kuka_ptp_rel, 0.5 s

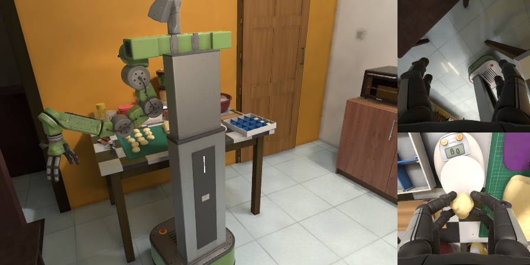R joints 42 -18 64 67 120 149 -4, 369 -452 96, 0 1 -100, 14 99 1, 24, tips 19 -20 146, 18 20 146, -18 20 147, -18 -21 147. L joints 87 -20 74 62 68 -157 115, 103 588 138, 0 0 -100, 69 -72 0, 126, tips 18 74 147, 18 -74 147, -18 -74 147, -18 74 147. Torso joints 689. Base. Camera -1162 665 754, 77 -50 -39, -56 -83 -4

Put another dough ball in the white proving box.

R: PTP_REL {A1 14.97, A2 20.11, A3 -9.46, A4 -14.79, A5 6.56, A6 -8.48, A7 -11.65}
R: GRIP(22.2)
